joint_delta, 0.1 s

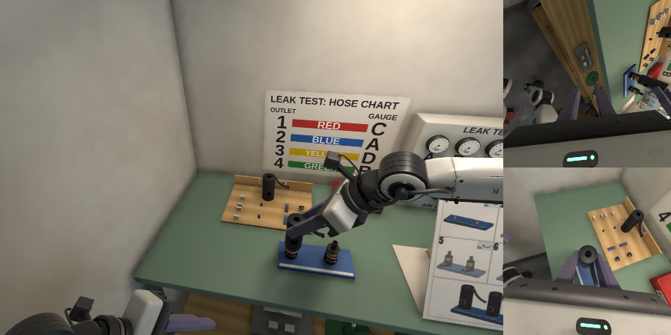R joints 108 67 -121 118 -99 39 -165, 500 -214 128, 44 38 -81, 64 -77 -1, 41. L joints 2 14 -21 130 41 -94 88, 354 26 47, 20 -60 -78, 68 -49 55, 35. Torso joints 385. Base. Camera 156 -20 552, 80 -19 -56, -23 -97 0

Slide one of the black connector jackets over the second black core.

R497499499499497497501490 L500500500499500500500500 B500500500
